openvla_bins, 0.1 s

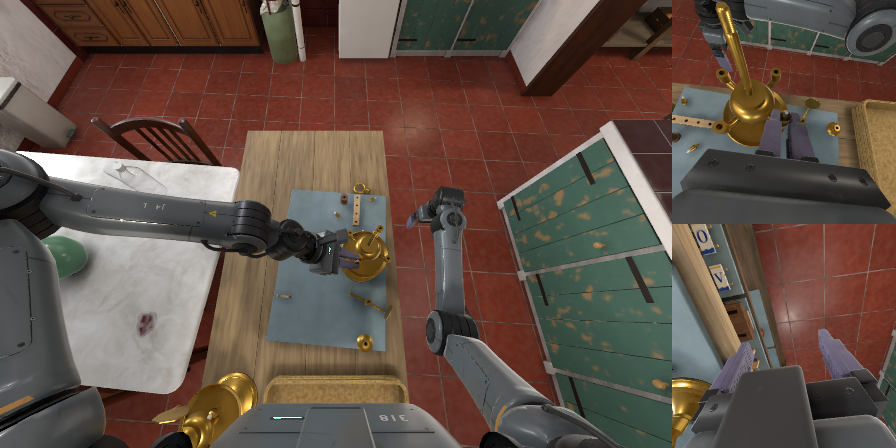R 331 3 854, 0 36 93, 100 0 0, 94. L 44 98 587, 70 31 64, -8 93 -36, 14. Base. Head 0 69. Camera 852, 0 -36 -93

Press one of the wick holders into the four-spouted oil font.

128 128 128 128 128 128 255 128 128 129 128 128 128 1 128 128 128 128 128
